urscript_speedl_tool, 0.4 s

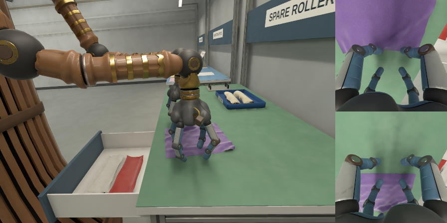R 60 329 503, 1 100 -6, -77 5 64, 81, tips 0 -51 178, 50 0 178, 0 49 178, -49 0 178. L 49 324 779, -1 100 5, -65 3 -76, 77, tips 0 48 179, 48 0 179, 0 -48 179, -48 0 179. Base. Camera 1186, -2 34 94, 100 7 0

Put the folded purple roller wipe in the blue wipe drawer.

speedl(in_tool([-0.002, 0.013, -0.001, 0.00, 0.00, 0.00]), a=5) # right
rq_move(161) # right
set_thumb([0.000, 0.006, -0.001]) # right
set_index([-0.006, 0.000, -0.001]) # right
set_middle([0.000, -0.006, -0.002]) # right
set_ring([0.009, 0.000, -0.001]) # right
speedl(in_tool([0.003, 0.005, 0.007, 0.00, 0.00, 0.00]), a=5) # left
rq_move(154) # left
set_thumb([0.000, 0.000, 0.000]) # left
set_index([0.000, 0.000, 0.000]) # left
set_middle([0.000, 0.000, 0.000]) # left
set_ring([0.000, 0.000, 0.000]) # left
set_base([0.000, 0.000, 0.000])
